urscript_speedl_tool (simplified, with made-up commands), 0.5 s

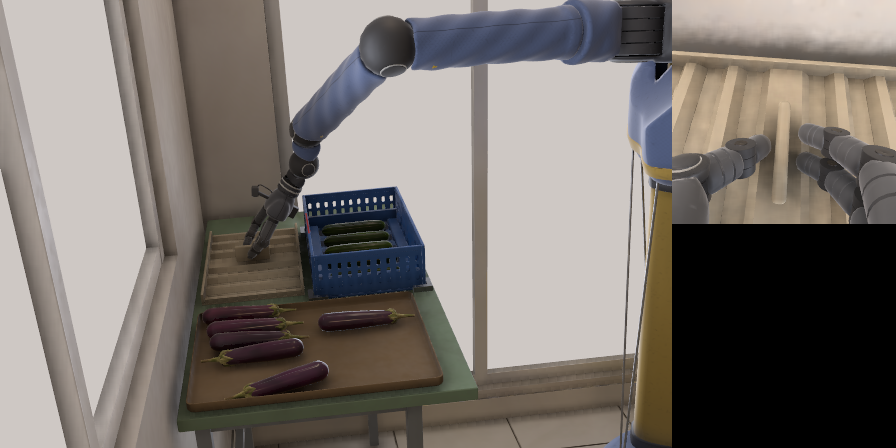R -276 863 1964, -57 82 -5, -9 0 100, 25, tips 0 -24 176, 15 23 178, -15 23 178. Base. Camera 1765, -3 38 92, 100 7 0

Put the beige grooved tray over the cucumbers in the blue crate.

speedl(in_tool([0.000, 0.000, 0.000, 0.00, 0.00, 0.00]), a=5)
rq_move(234)
set_thumb([0.000, 0.014, 0.000])
set_index([0.000, -0.016, 0.000])
set_middle([0.000, -0.016, 0.000])
set_base([0.000, 0.000, 0.000])
